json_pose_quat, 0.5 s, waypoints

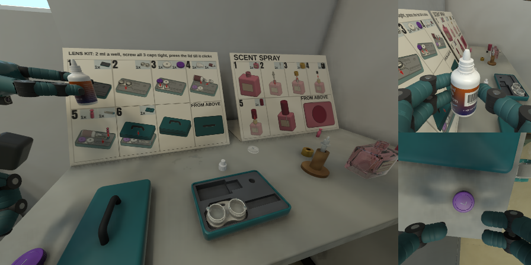R 314 176 40, 0 0 -100, -99 -16 0, 35, tips 0 -27 130, 12 25 130, -12 26 131. L 501 131 184, 6 -98 -18, -100 -6 -1, 26, tips 0 22 145, 12 -21 146, -12 -21 146. Base. Head -14 26. Camera 194 -22 218, 87 -22 -44, -25 -97 0
{"right": {"position": [0.314, 0.176, 0.040], "rotation": [0.001, 0.761, -0.648, 0.002], "gripper": 0.035, "thumb": [0.000, -0.027, 0.130], "index": [0.012, 0.025, 0.130], "middle": [-0.012, 0.026, 0.131]}, "left": {"position": [0.501, 0.131, 0.184], "rotation": [0.435, 0.559, -0.529, 0.467], "gripper": 0.026, "thumb": [0.000, 0.022, 0.145], "index": [0.012, -0.021, 0.146], "middle": [-0.012, -0.021, 0.146]}, "base": [0.000, 0.000, 0.000], "head": [-0.249, 0.450]}

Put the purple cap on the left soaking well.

{"right": {"position": [0.314, 0.160, 0.004], "rotation": [0.001, 0.761, -0.649, 0.002]}, "left": {"gripper": 0.011, "thumb": [0.000, 0.009, 0.141], "index": [0.012, -0.012, 0.143], "middle": [-0.012, -0.010, 0.143]}, "head": [-0.249, 0.448]}
